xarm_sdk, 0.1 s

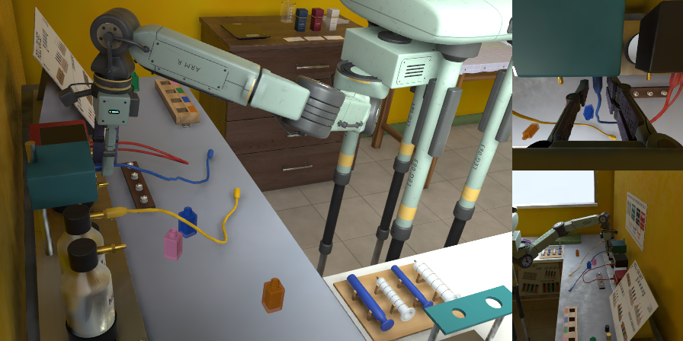R 847 53 179, 14 0 -99, -9 -100 -1, 30. Base. Camera 985 868 674, -42 -74 -53, -89 44 9
arm.set_servo_cartesian([846.7, 53.3, 179.4, -179.4, -7.9, -5.4])
arm.set_gripper_position(212)
base.move(0.0, 0.0, 0.0)

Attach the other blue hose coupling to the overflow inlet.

arm.set_servo_cartesian([844.7, 53.3, 185.5, -179.4, -8.2, -5.7])
